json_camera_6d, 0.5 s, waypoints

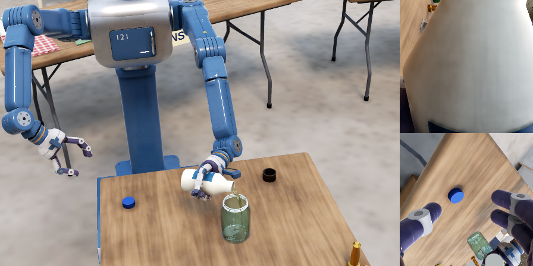R -371 92 1700, 65 54 54, 45 -84 29, 51, tips 0 -35 145, 12 34 147, -12 34 147. L -6 167 1519, -39 52 -76, -9 -84 -53, 0, tips 0 11 141, 12 0 141, -12 0 141. Camera 1149, -4 -83 -55
{"right": {"position": [-0.371, 0.092, 1.700], "rotation": [-0.612, -0.055, 0.789, 0.454, -0.841, 0.293], "gripper": 0.051, "thumb": [0.000, -0.035, 0.145], "index": [0.012, 0.034, 0.147], "middle": [-0.012, 0.034, 0.147]}, "left": {"position": [-0.006, 0.167, 1.519], "rotation": [0.915, 0.141, -0.377, -0.088, -0.843, -0.530], "gripper": 0.000, "thumb": [0.000, 0.011, 0.141], "index": [0.012, 0.000, 0.141], "middle": [-0.012, 0.000, 0.141]}}

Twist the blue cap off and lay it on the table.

{"right": {"position": [-0.371, 0.092, 1.701], "rotation": [-0.612, -0.055, 0.789, 0.454, -0.841, 0.294], "gripper": 0.051, "thumb": [0.000, -0.035, 0.145], "index": [0.012, 0.034, 0.147], "middle": [-0.012, 0.034, 0.147]}, "left": {"position": [-0.006, 0.163, 1.516], "rotation": [0.918, 0.194, -0.346, -0.032, -0.832, -0.553], "gripper": 0.000, "thumb": [0.000, -0.006, 0.133], "index": [0.012, 0.010, 0.136], "middle": [-0.012, 0.010, 0.137]}}
